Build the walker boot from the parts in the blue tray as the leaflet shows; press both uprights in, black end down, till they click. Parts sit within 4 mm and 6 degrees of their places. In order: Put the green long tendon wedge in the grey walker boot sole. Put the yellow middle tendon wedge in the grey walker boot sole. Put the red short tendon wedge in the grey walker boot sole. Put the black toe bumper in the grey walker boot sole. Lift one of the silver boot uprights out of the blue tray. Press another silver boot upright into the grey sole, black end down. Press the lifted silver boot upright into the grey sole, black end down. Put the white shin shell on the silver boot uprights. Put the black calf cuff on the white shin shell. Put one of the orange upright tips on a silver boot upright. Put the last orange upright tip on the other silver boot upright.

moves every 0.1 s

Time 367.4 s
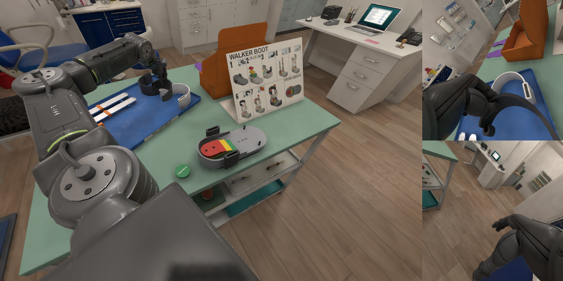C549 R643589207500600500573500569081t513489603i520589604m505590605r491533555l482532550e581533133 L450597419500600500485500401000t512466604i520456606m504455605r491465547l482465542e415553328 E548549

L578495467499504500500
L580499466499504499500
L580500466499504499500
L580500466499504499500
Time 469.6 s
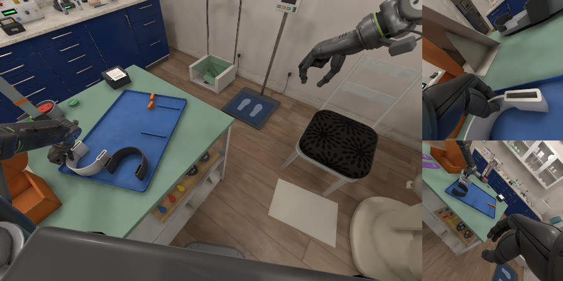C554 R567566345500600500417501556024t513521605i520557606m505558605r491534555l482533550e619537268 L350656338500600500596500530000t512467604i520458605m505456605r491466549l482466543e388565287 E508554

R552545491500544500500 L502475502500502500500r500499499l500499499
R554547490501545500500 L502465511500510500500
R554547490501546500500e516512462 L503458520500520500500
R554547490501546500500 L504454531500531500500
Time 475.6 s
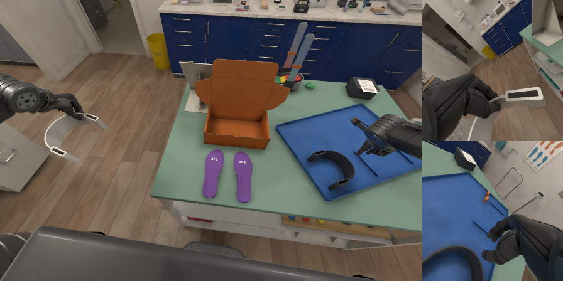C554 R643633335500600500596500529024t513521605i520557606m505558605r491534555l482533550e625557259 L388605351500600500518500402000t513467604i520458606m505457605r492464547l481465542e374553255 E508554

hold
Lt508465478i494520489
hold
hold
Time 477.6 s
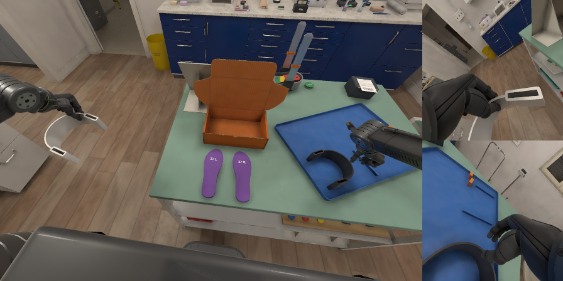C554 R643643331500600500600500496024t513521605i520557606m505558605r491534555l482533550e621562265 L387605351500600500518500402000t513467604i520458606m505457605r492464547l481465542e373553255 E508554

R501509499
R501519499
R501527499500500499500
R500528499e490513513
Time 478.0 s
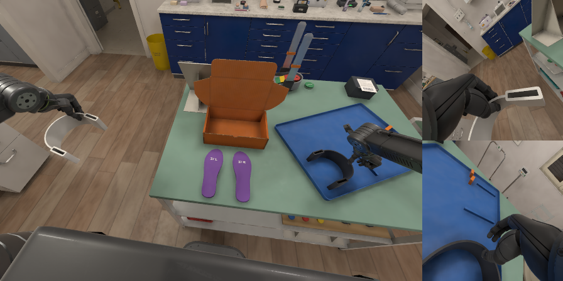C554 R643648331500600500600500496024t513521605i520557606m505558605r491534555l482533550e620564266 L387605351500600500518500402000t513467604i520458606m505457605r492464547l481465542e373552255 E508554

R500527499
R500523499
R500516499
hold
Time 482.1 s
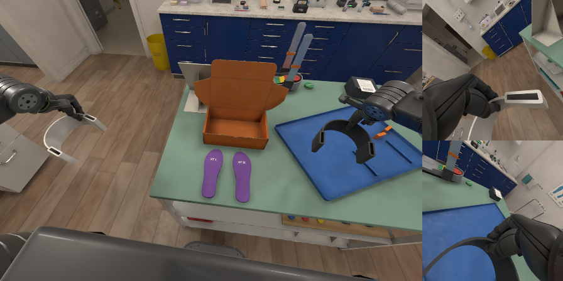C554 R618608346500600500572500570000t512533604i521542605m505544605r492535547l482534543e625549258 L387605351500600500518500402000t512468604i520458605m506457605r492464547l481465542e374553255 E508554

hold
hold
R500498499500499501500t508534479i493481489r500501499l500501499
Lt509464478m497516490
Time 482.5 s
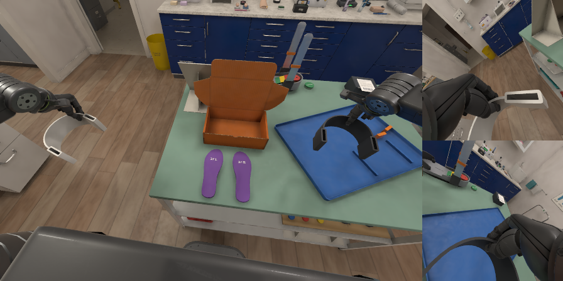C554 R617605347500600500568500574000t512533604i521542605m505544605r492535547l482535543e625547258 L387605351500600500518500402000t512468604i520458605m506457605r492464547l481465542e373553255 E508554

hold
hold
R500499499
B498504497
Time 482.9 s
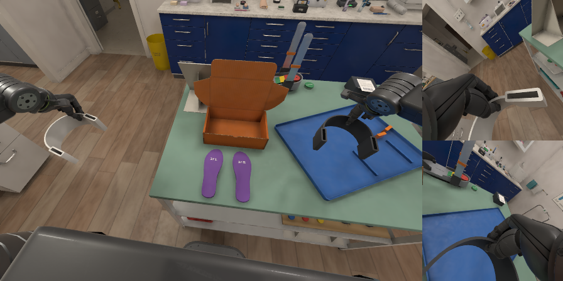C554 R617605347500600500567500574000t512533604i520542605m505544605r492535547l481535542e625547258 L387605351500600500518500402000t513468604i520458605m506457605r492464547l481465542e373553255 E508554

B495511492
B491519486
B488527480
B485534474
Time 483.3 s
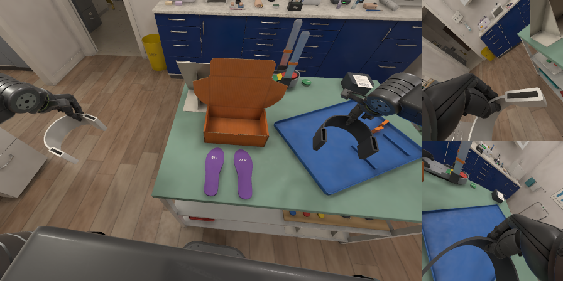C554 R616605347500600500567500574000t512533604i520542605m505544605r492535547l481535542e624547257 L387605351499600500518500402000t513468604i520458605m506457605r492464547l481465542e372553254 E508554

B483541469
B480547465
B478552461
B476557458
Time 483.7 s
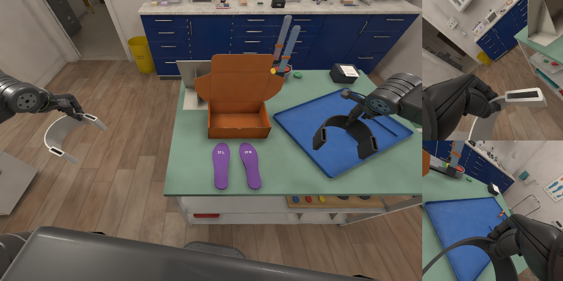C554 R616605347500600500567500574000t512533604i520542605m505544605r492535547l481535542e625547258 L387605351500600500518500402000t513468604i520458605m506457605r492464547l481465542e373553255 E508554

B475561455
B474563453
B473564452
B473565452
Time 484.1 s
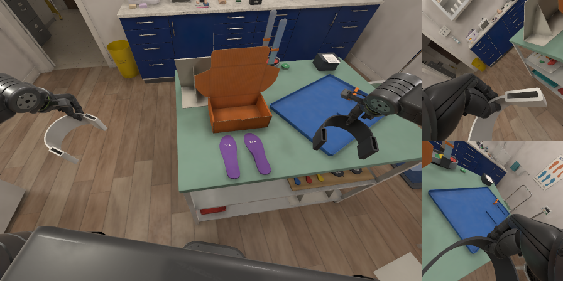C554 R617605347500600500567500574000t512533604i520542605m505544605r492535547l481535542e625547258 L387605351500600500518500402000t513468604i520458605m506457605r492464547l481465542e373553255 E508554

B473565452
B474563452
B475561454
B476558457
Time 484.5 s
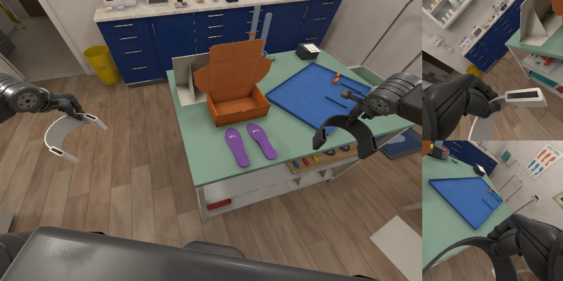C554 R617605347500600500567500574000t512533604i520542605m505544605r492535547l481535542e625547259 L387605351500600500518500402000t513468604i520458605m506457605r492464547l481465542e374553256 E508554

B477553461
B480547465
B482541469
B485535474
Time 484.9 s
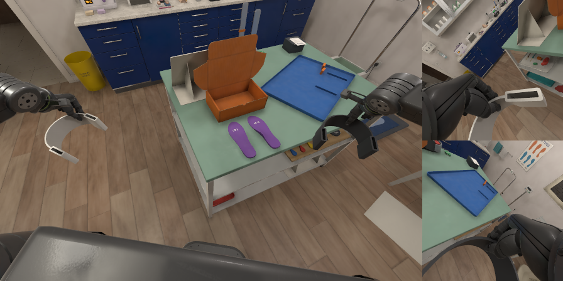C554 R617605348500600500567500574000t512533604i520542605m505544605r492535547l481535542e626547259 L388605351500600500518500402000t513468604i520458605m506457605r492464547l481465542e374553256 E508554

B488528479
Rt508535479i493480489m499486492r500501500 B491520485
B494512491
B498505496
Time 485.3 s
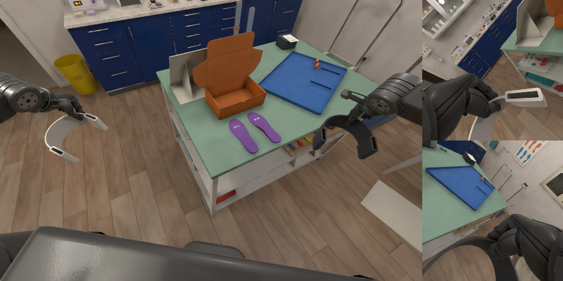C554 R617605347500600500567500574000t512533604i520542605m505544605r492536547l481535542e626547258 L388605351500600500518500402000t513468604i520458605m506457605r492464547l481465542e375552255 E508554

B501503497
B502507495
B503512491
B504517488
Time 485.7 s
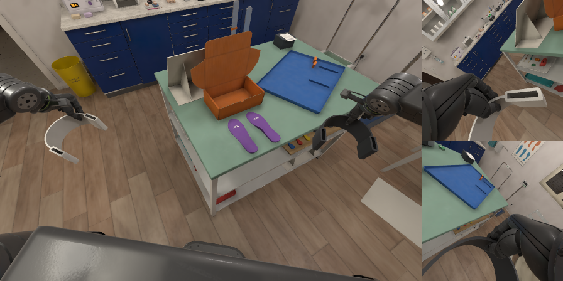C554 R616605347499600500567500574000t512533604i521542605m505544605r492536547l481535542e624547258 L387605351499600500518500402000t513468604i520458605m506457605r492464547l481465542e372552255 E508554

B506523485
B507528481
B508532477
B509535475
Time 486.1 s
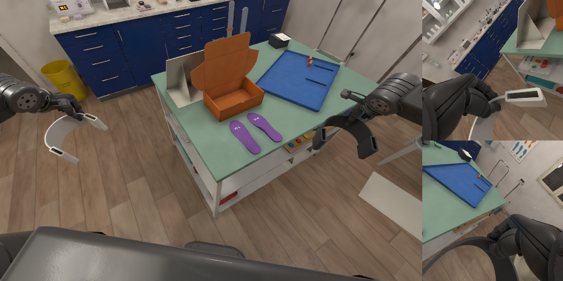C554 R617605347500600500567500574000t512533604i521542605m505544605r492536547l481535542e625547258 L387605351500600500518500402000t513468604i520458605m506457605r492464547l481465542e373553255 E508554

B510540472
B512544469
B513548466
B514551464
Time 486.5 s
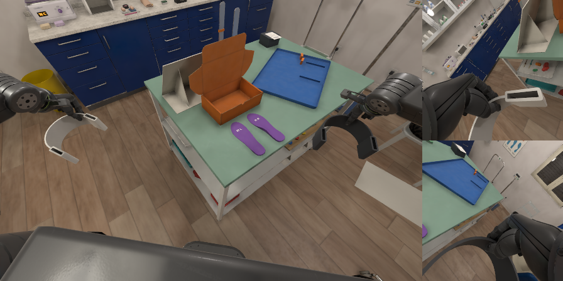C554 R617605347500600500567500574000t512533604i521542605m505544605r492536547l481535542e625547259 L387605351500600500518500402000t513468604i520458605m506457605r492464547l481465542e373553255 E508554

Ri493479488 B515554461
B516557459
B516560457
B517562456
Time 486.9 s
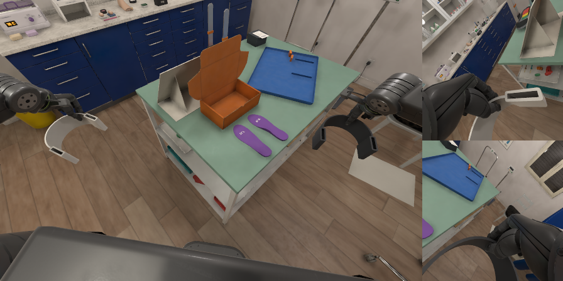C554 R617605347500600500567500574000t512533604i520542605m505544605r492536547l481535542e625547258 L387605351500600500518500402000t513468604i520458605m506457605r492464547l481465542e373553255 E508554

B518564455
B518566454
B518567452
B519567452
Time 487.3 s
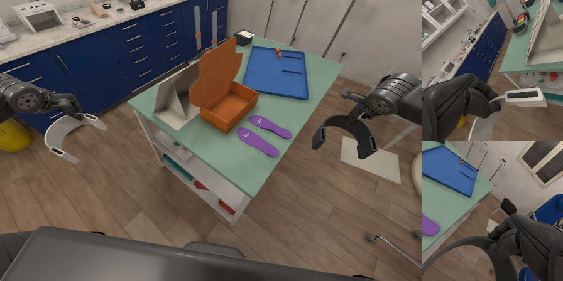C554 R617605347500600500567500574000t512533604i520542605m505544605r492536547l481535542e625547258 L387605351500600500518500402000t513468604i520458605m506457605r492464547l481465542e374553255 E508554

B520568452
B519568451
B519568451
B519568452
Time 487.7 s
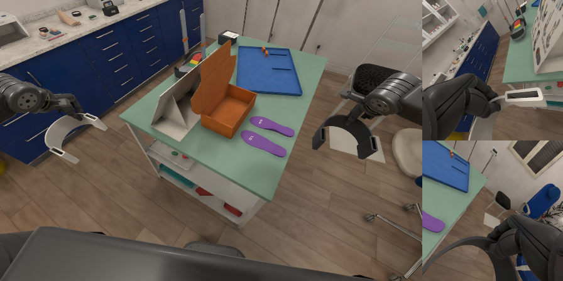C554 R617605347500600500567500574000t512533604i520542605m505544605r492536547l481535542e625547258 L387605351500600500518500402000t513468604i520458605m506457605r492464547l481465542e374553255 E508554

B519567453
B518565454
B518563455
B517562456
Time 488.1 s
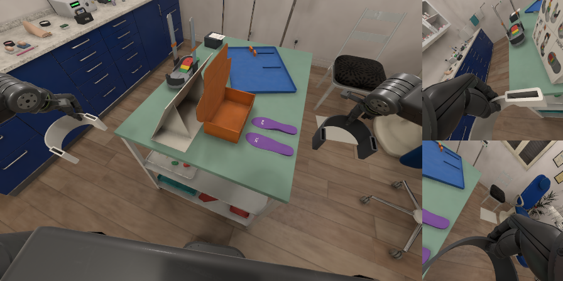C554 R617605347500600500567500574000t512533604i520542605m505544605r492536547l481535542e626547258 L387605351500600500518500402000t513468604i520458605m506457605r492464547l481465542e374553255 E508554

B516560457
B515557459
B515553462
B514550465
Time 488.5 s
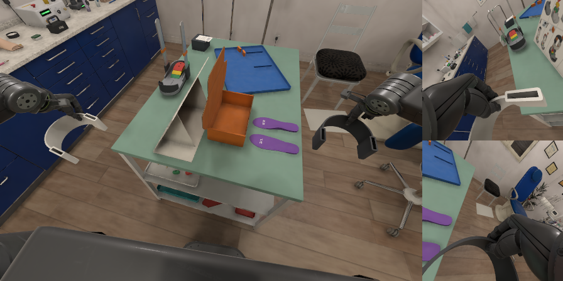C554 R617605347500600500567500574000t512533604i520542605m505544605r492536547l481535542e626547258 L387605351500600500518500402000t513468604i520458605m506457605r492464547l481465542e374553255 E508554

B513547467
Li494519490 B511544469
B510540472
Rm499487493 B509535475
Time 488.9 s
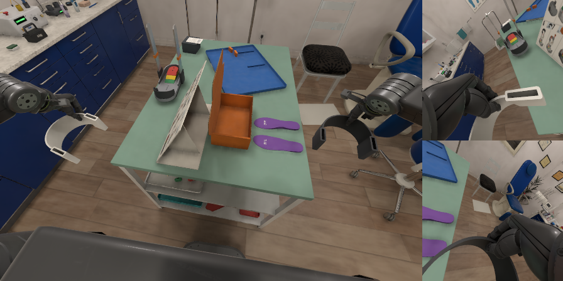C554 R617605347500600500567500574000t512533604i520542605m505544605r492536547l481535542e626547258 L387605351500600500518500402000t513467604i520458606m506457605r492464547l481465542e374552255 E508554

B508530478
B507526482
B505522485
B504517488
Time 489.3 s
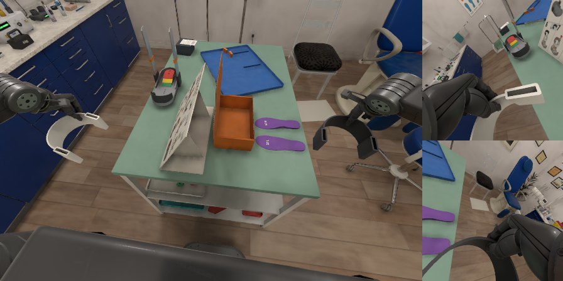C554 R617605347500600500567500574000t512533604i520542605m506544605r492536547l481535542e626547258 L387605351500600500518500402000t514468604i520457606m506457605r492464547l481465542e374552254 E508554

B503511492
B502506496
B500503498
B498506496
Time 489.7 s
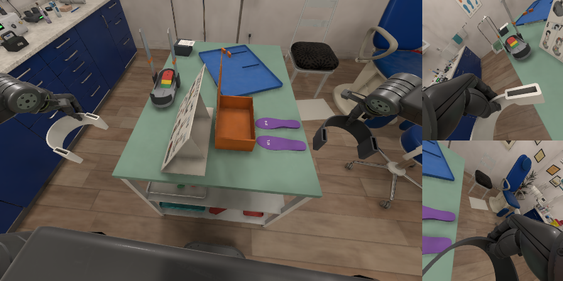C554 R617605347500600500567500574000t512533604i520542605m506544605r492536547l481535542e626547258 L387605351500600500518500402000t514468604i520457606m506457605r492464547l481465542e374553254 E508554

B496512492
B494519487
B493527482
B491534478
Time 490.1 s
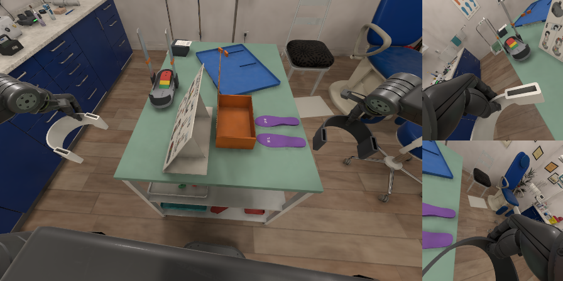C554 R616605347500600500567500574000t512533604i520542605m506544605r492536547l481535542e624547258 L387605351499600500518500402000t514468604i520457606m506457605r492464547l481465542e372553255 E508554

B489540474
B488545470
B487551467
Rt509535478 B485555464
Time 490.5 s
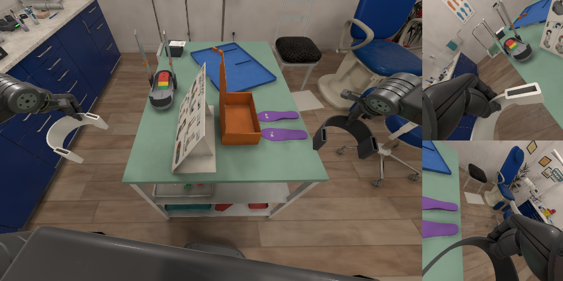C554 R616605347500600500567500574000t512533604i520542605m506544605r492536547l481535542e624547258 L387605351500600500518500402000t514468604i520457606m506457605r492464547l481465542e373553255 E508554

B484559461
B484562459
Lt506464478m498514491 B484565458
B483566457
